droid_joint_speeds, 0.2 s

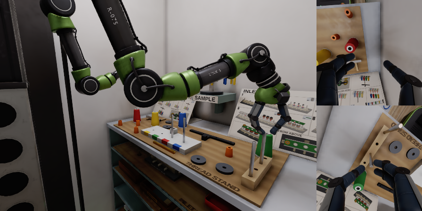R joints 31 14 96 -14 -73 -158, 522 -511 162, 0 0 -100, -61 79 0, 19, tips 0 -18 145, 12 18 146, -12 18 146. L joints 5 9 111 -44 -97 -120, 523 351 219, 8 10 -99, 18 98 12, 66, tips 0 42 146, 12 -41 147, -12 -41 147. Torso joints 757. Base. Camera -43 -630 327, 63 75 -18, 76 -64 -1

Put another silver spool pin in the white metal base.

[0.00, -0.03, -0.13, -0.01, 0.15, 0.04, 0.85, 0.000, 0.000, 0.000, 0.000, 0.000, 0.000, 0.000, 0.000, 0.000, 0.00, 0.00, 0.00, 0.00, 0.00, 0.00, 0.47, 0.000, 0.000, 0.000, 0.000, 0.000, 0.000, 0.000, 0.000, 0.000, 0.000, 0.000, 0.000, 0.00]
